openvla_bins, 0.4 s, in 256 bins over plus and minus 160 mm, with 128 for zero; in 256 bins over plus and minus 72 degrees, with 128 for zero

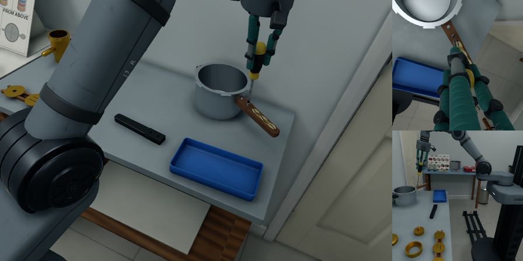R 140 -168 676, 3 57 82, 69 -61 39, 31. Base. Camera 592, 10 -71 -69

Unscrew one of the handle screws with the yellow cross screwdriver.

128 128 129 125 90 74 0 128 128 128
